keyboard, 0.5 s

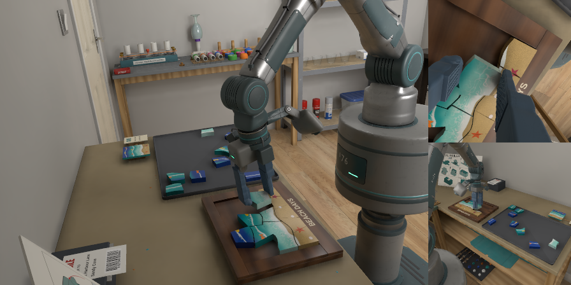R 88 455 741, 17 98 9, 89 -20 41, 47. Base. Camera 515, -3 40 92, 100 8 0

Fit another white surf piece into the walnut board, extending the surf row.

> f8 s2 q1 x5
